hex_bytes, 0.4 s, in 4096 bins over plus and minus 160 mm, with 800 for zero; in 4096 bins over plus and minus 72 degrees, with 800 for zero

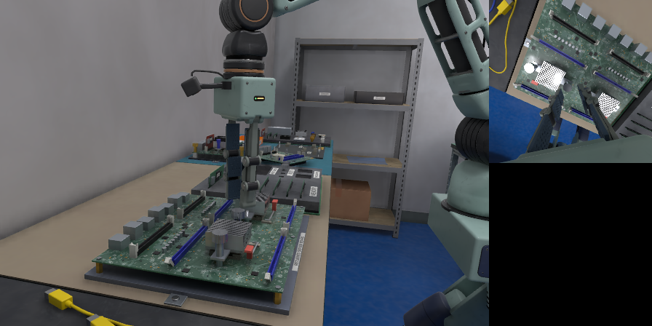R -1 169 576, 1 100 1, -50 0 87, 37. Base. Camera 252, 1 21 98, 100 -3 0

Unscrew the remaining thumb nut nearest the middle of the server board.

8377C98D980280D84CBC3800800800
